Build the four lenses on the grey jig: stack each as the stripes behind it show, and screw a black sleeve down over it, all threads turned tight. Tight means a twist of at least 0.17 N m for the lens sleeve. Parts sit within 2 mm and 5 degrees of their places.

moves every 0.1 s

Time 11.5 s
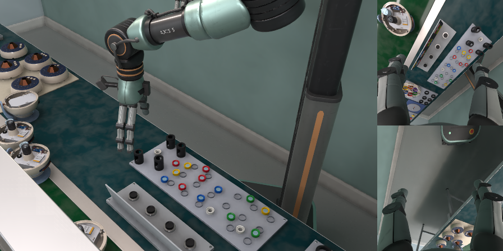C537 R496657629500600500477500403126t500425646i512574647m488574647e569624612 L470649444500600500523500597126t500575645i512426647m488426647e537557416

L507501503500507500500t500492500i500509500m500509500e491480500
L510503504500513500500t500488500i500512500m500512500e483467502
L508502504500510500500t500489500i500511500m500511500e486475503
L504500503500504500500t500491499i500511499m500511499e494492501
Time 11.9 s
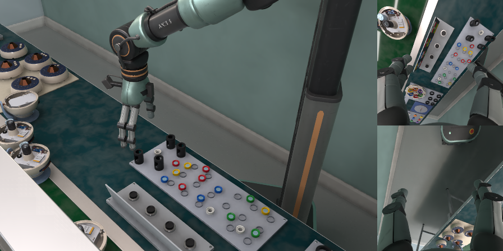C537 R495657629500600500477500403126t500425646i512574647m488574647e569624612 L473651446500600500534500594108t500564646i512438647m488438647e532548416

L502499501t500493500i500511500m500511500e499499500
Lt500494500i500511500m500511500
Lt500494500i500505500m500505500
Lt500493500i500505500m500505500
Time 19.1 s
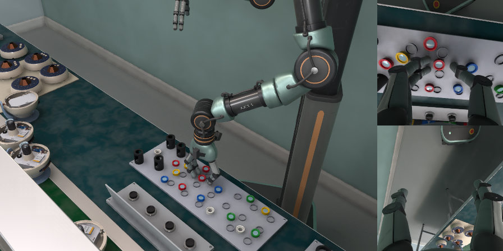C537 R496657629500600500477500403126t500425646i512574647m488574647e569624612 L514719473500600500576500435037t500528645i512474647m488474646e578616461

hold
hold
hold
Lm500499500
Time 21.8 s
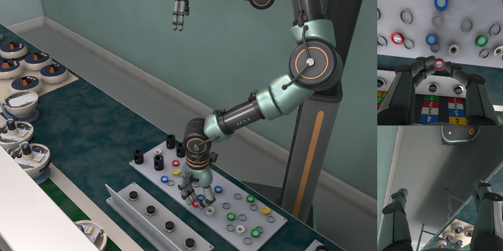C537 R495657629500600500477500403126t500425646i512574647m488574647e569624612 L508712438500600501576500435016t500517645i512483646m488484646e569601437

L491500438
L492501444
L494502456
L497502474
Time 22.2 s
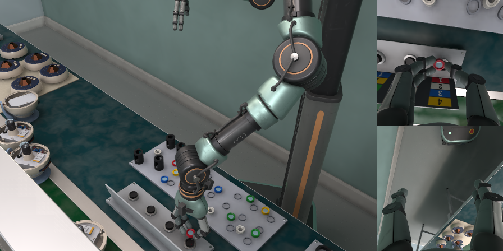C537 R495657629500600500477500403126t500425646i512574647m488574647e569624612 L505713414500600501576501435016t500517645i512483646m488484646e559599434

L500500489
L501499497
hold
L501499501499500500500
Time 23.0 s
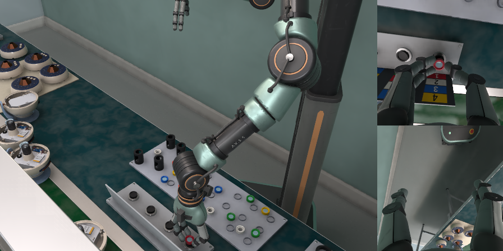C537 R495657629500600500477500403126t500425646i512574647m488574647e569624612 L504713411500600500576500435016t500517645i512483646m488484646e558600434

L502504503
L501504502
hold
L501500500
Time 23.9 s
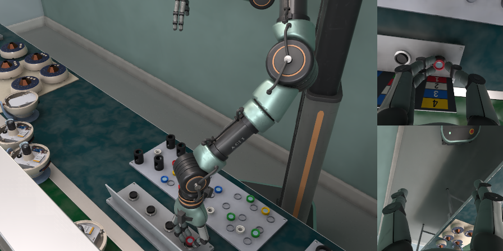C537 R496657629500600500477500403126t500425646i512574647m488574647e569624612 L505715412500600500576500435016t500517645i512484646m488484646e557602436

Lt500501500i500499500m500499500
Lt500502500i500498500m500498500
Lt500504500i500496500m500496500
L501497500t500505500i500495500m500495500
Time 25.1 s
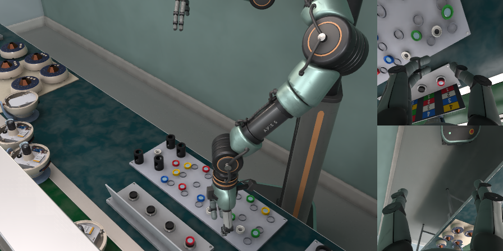C537 R496657629500600500477500403126t500425646i512574647m488574647e569624612 L527707420500600500513500401037t500528646i512473647m488474647e573584425

L539523514500537500500
L525518509500524500500
L511509504500512500500
hold
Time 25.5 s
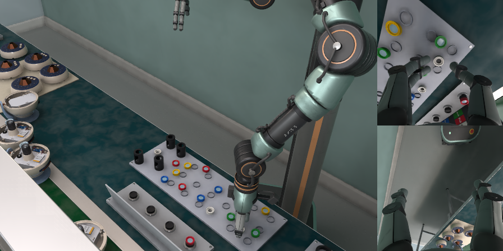C537 R496657629500600500477500403126t500425646i512574647m488574647e569624612 L538715424500600500475500403037t500528646i512473647m488474647e581590430

hold
hold
hold
hold
L501505501t500491500i500508500m500508500
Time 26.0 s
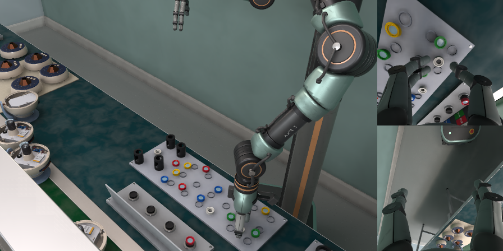C537 R496657629500600500477500403126t500425646i512574647m488574647e569624612 L538715424500600500474500403037t500528646i512473647m488474647e581590430

L501511501t500487500i500512500m500512500
L501511501t500491500i500509500m500508500
L500506500t500496499i500503499m500503499
Lt500497500i500503500m500503500
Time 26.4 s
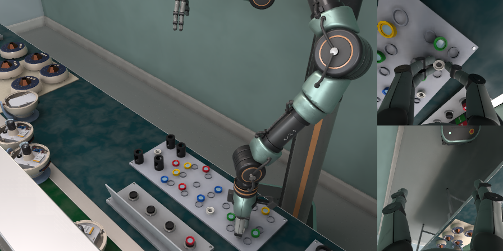C537 R496657629500600500477500403126t500425646i512574647m488574647e569624612 L538719424500600500474500403018t500517645i512483647m488482647e580594433

Lt500497499i500502499m500502499
Li500503500m500503500
Lt500497499
hold
L501500501
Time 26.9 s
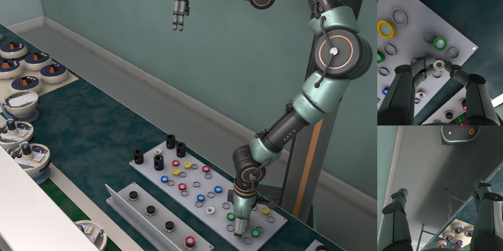C537 R496657629500600500477500403126t500425646i512574647m488574647e569624612 L538719424500600500474500403016t500517645i512484646m488484646e580594433

L501497501
L500493501
L499486499t500497499
L497480498500499500500
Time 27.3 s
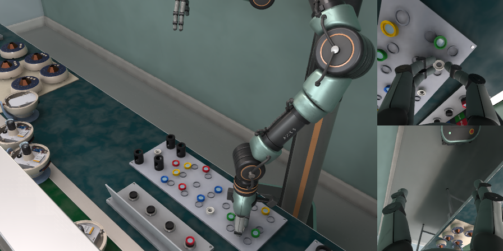C537 R496657629500600500477500403126t500425646i512574647m488574647e569624612 L538716424500600500474500403016t500517645i512483647m488484647e580591431

L485480495500496500500
L472483491500493500500
L458489486500490500500
L448495482500488500500
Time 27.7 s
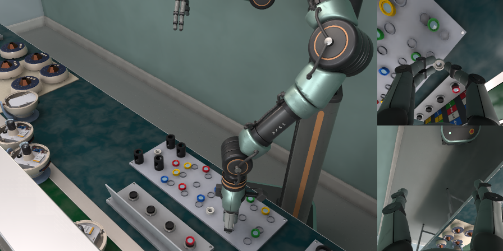C537 R496657629500600500477500403126t500425646i512574647m488574647e569624612 L527710420500600500483500401016t500517645i512483647m488484647e574587427

L444499482500487500500
L450501483500488500500
L462502488500491500500
L477502493499494500500
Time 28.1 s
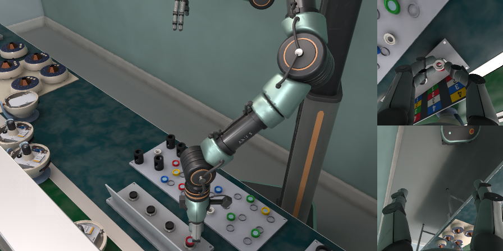C537 R495657629500600500477500403126t500425646i512574647m488574647e569624612 L507710413500600501500501400016t500517645i512483647m488484647e561596431

L490500497
L498499499
hold
hold
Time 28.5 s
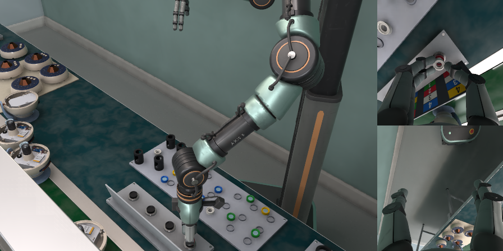C537 R496657629500600500477500403126t500425646i512574647m488574647e569624612 L504711412500600500502500400016t500517645i512483647m488484647e558598433

hold
L502501501
L503503501
L503504501
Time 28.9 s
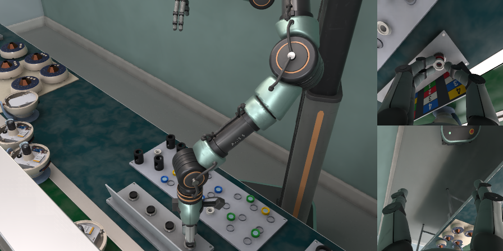C537 R495657629500600500477500403126t500425646i512574647m488574647e569624612 L504712412500600500502500400016t500517645i512483647m488484647e558599433

L502504500
hold
L500501501
hold
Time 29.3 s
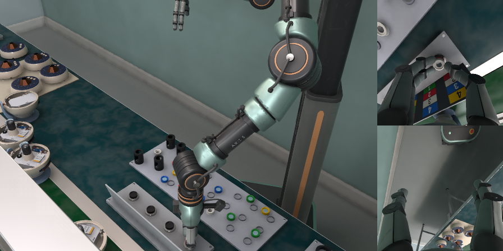C537 R496657629500600500477500403126t500425646i512574647m488574647e569624612 L504713412500600500502500400016t500517645i512483647m488484647e558600434

hold
hold
hold
L502499500500499500500t500499500m500501500
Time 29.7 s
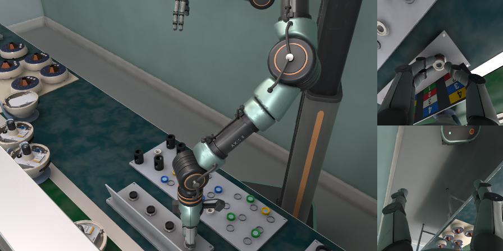C537 R496657629500600500477500403126t500425646i512574647m488574647e569624612 L504713412500600500502500400016t500517645i512483647m488484647e558600434

L501499500500498500500t500499500i500501500m500501500
L501499500t500501500i500499500m500499500
Lt500503500i500497500m500497500
Lt500504500i500495500m500495500
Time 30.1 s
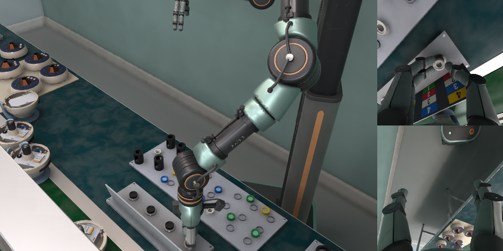C537 R496657629500600500477500403126t500425646i512574647m488574647e569624612 L504713412500600500504500400019t500519645i512482647m488482647e557600434

L501498501t500508500i500492500m500492500
L501495501t500508500i500492500m500492500
L501492501
L502488502
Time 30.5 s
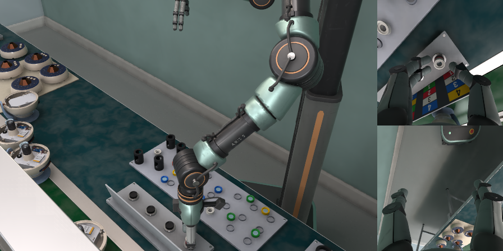C537 R495657629500600500477500403126t500425646i512574647m488574647e569624612 L504711412500600500504500400035t500527646i512474647m488474647e558599433

L503486506
L509489519t500501500
L515494533
L522497548
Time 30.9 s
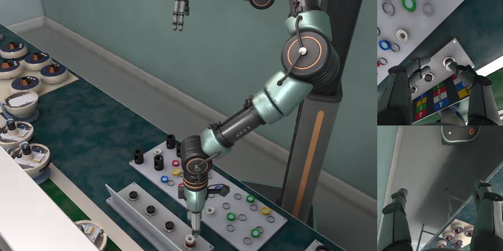C537 R495657629500600500477500403126t500425646i512574647m488574647e569624612 L508708421500600500504500400037t500528646i512473647m488473647e564594430

L525499556
L527502560501501500500
L527505559
L526510556500501500500
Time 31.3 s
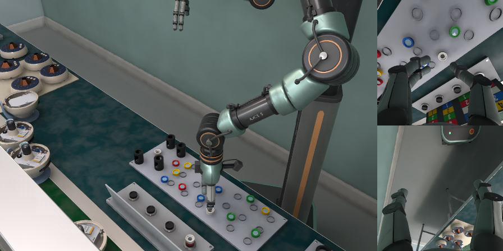C537 R496657629500600500477500403126t500425646i512574647m488574647e569624612 L519710445500600500503500400037t500528646i512473647m488473647e576597435

L525515553
L518514541
L511510528
L506505513
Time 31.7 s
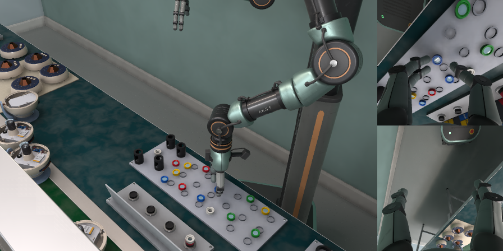C537 R496657629500600500477500403126t500425646i512574647m488574647e569624612 L525715461500600500502500400037t500528646i512473647m488473647e585605448

hold
hold
hold
hold
hold
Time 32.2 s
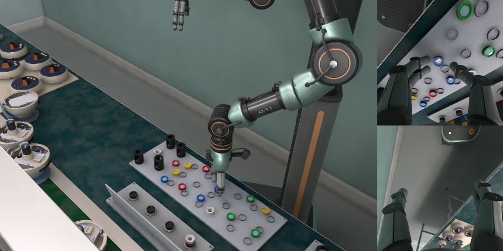C537 R496657629500600500477500403126t500425646i512574647m488574647e569624612 L525715461500600500502500400037t500528646i512473647m488473647e585606449

L501505500t500491500i500509500m500509500
L501511500t500488500i500512500m500513500
L501511501t500496500i500502500m500502500
L500507500t500496499i500504499m500504499
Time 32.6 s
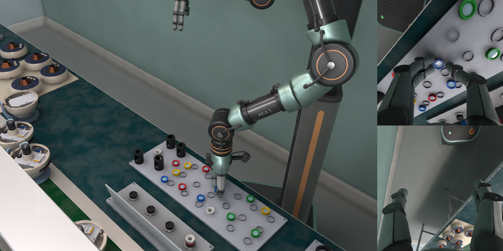C537 R496657629500600500477500403126t500425646i512574647m488574647e569624612 L525719461501600500502500400020t500519646i512481647m488482647e584608451

Lt500496500i500504500m500504500
Lt500497500i500503500m500503500
hold
Lt500497499i500503499m500503499
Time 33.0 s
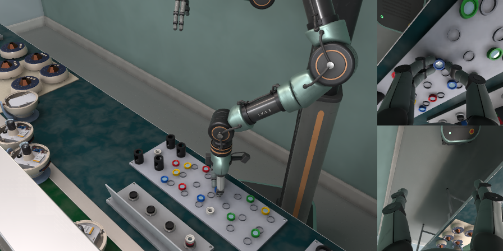C537 R496657629500600500477500403126t500425646i512574647m488574647e569624612 L525719461500600500502500400017t500517646i512483647m488483647e584608451

hold
L501500500
L501497500
L501492500
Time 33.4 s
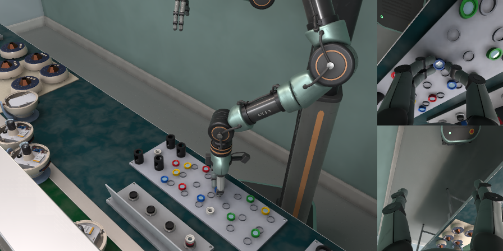C537 R496657629500600500477500403126t500425646i512574647m488574647e569624612 L525719461501600500502500400016t500517645i512483646m488484646e584608451

L500484498
L498478494
L493477482
L486480468
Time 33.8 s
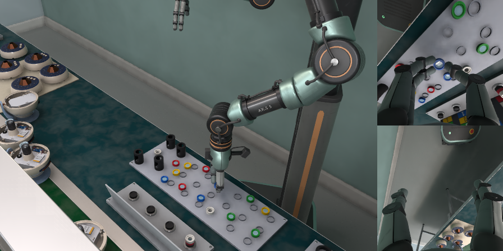C537 R496657629500600500477500403126t500425646i512574647m488574647e569624612 L524711457500600500502500400016t500517645i512483646m488484646e584603444

L480486454
L476493445
L474497442
L474498442
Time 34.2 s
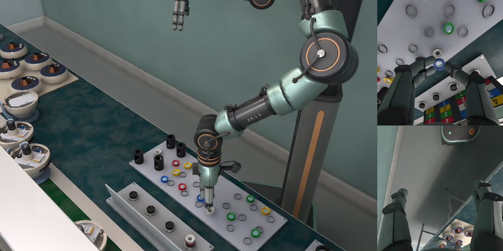C537 R495657629500600500477500403126t500425646i512574647m488574647e569624612 L515708436501600500502500400016t500517645i512483646m488484646e572595432

L474499443
L477501448
L483502461
L490502475
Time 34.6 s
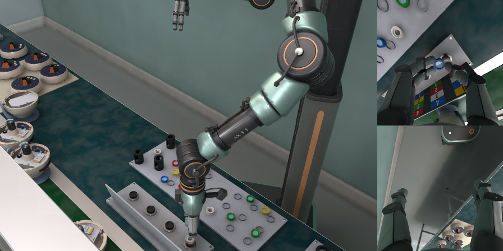C537 R495657629500600500477500403126t500425646i512574647m488574647e569624612 L505708415501600500502500400016t500517645i512483646m488484646e561595430

L497501489
hold
hold
hold
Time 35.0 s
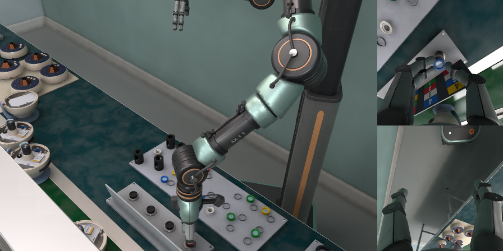C537 R496657629500600500477500403126t500425646i512574647m488574647e569624612 L504709412501600500502500400016t500517645i512483646m488484646e559596431

hold
hold
L501501501
L502503501
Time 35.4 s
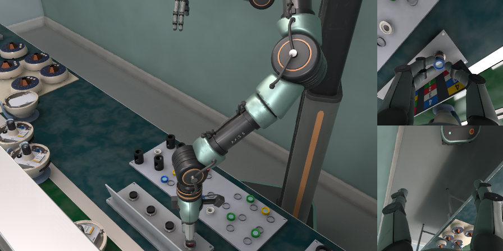C537 R495657629500600500477500403126t500425646i512574647m488574647e569624612 L504709412501600500502500400016t500517645i512483646m488484646e559597431

L502504501
L502504501
L501503501
L501501501
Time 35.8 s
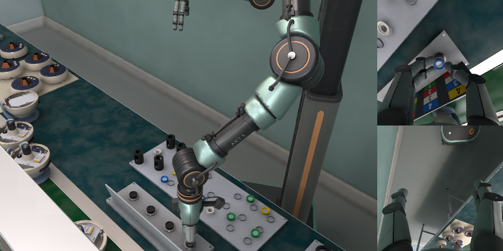C537 R496657629500600500477500403126t500425646i512574647m488574647e569624612 L504711412500600500502500400016t500517645i512483646m488484646e558598433

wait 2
Lt500498500i500501500m500501500
L501499500500498501500t500501500i500500501m500500501
Lt500502500i500498500m500498500
Lt500503500i500497500m500497500
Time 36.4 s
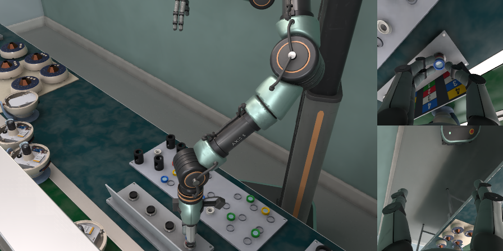C537 R496657629500600500477500403126t500425646i512574647m488574647e569624612 L504711412500600500504500400018t500518646i512482647m488484647e558598433

Lt500504500i500496500m500496500
L501498501t500508500i500492500m500492500
L501495501t500508500m500492500
L502491502
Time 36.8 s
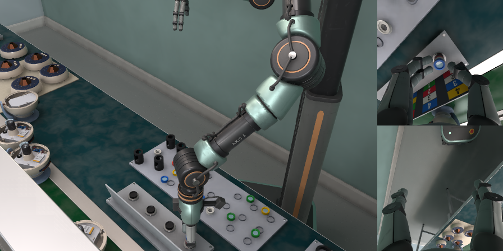C537 R495657629500600500477500403126t500425646i512574647m488574647e569624612 L504711412500600500504500400031t500525646i512476647m488477647e559598432

L508488505500502500500
L518487508500505500500
L533490516500509500500i500499500
L547494525500512500500
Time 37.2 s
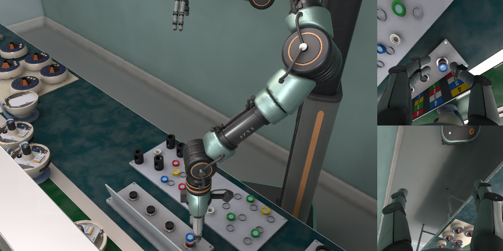C537 R495657629500600500477500403126t500425646i512574647m488574647e569624612 L511707415500600500497500400037t500528646i512474647m488474647e565590427

L555497530500514500500
L559499531500516500500
L558504530501516500500
L558509530501515500500
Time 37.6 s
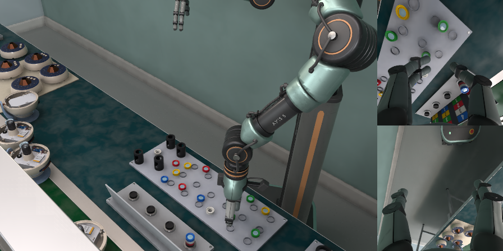C537 R496657629500600500477500403126t500425646i512574647m488574647e569624612 L534707428500600500475500403037t500528646i512473647m488474647e578582425

L555515530500515500500
L552519528500514500500
L541516522500511499500
L527510514500507499500
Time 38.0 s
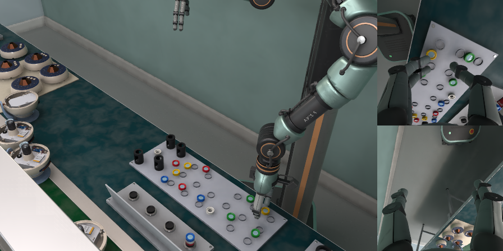C537 R496657629500600500477500403126t500425646i512574647m488574647e569624612 L555714439500600500458500409037t500528646i512473647m488474647e594586434

L512505507
L504502502500501500500
hold
hold
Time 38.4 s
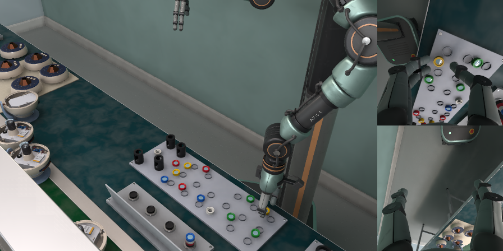C537 R496657629500600500477500403126t500425646i512574647m488574647e569624612 L558715441500600500455500411037t500528646i512473647m488474647e596587437

hold
hold
L500505500t500491500i500509500m500509500
L500511500t500488500i500512500m500512500
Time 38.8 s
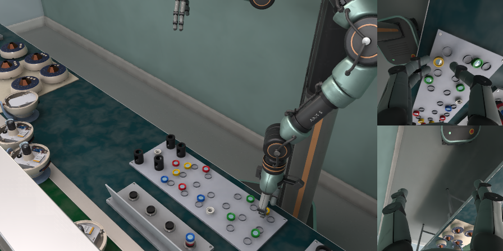C537 R496657629500600500477500403126t500425646i512574647m488574647e569624612 L558716440500600500455500411035t500527646i512474647m488475647e596588437

L500511501t500493500i500505500m500505500
L501507501t500496499i500503499m500503499
Lt500497500i500504500m500504500
Lt500497499i500503499m500503499
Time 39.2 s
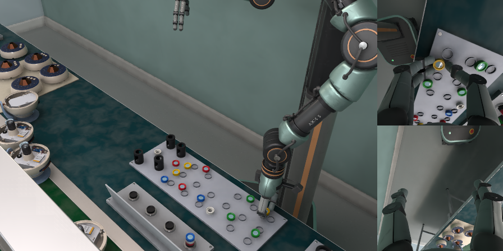C537 R496657629500600500477500403126t500425646i512574647m488574647e569624612 L557719440500600500455500411019t500518645i512482646m488482646e596591439

hold
Lt500497499i500502499
hold
L501500500m500502500
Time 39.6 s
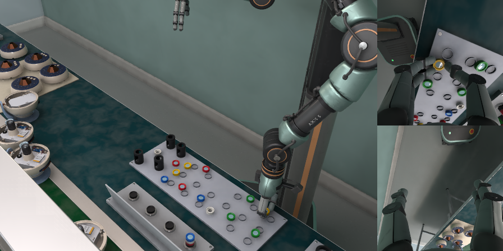C537 R496657629500600500477500403126t500425646i512574647m488574647e569624612 L557719440500600500455500411016t500517645i512483646m488484646e596591439

L501496500
L500492500
L493484496500498500500
L483477491500495500500
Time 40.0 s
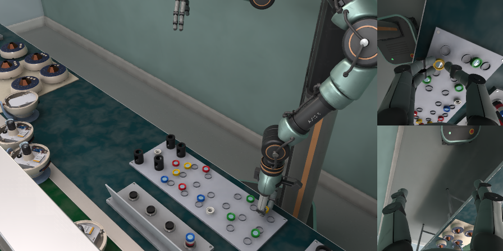C537 R496657629500600500477500403126t500425646i512574647m488574647e569624612 L555715439500600500456500410016t500517645i512483646m488484646e595588437

L468474483500491500500
L454476477501488500500
L444482472500486500500
L442489471500485500500
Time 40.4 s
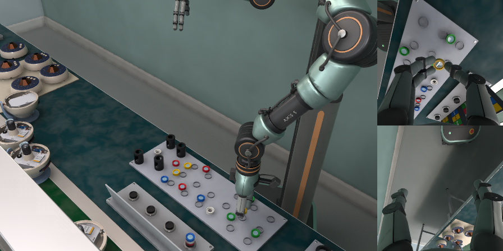C537 R496657629500600500477500403126t500425646i512574647m488574647e569624612 L536706429500600500473500404016t500517645i512483646m488484646e581581425

L444495471500485500500
L444497471500485500500
L445499471499486501500
L449501474499487501500
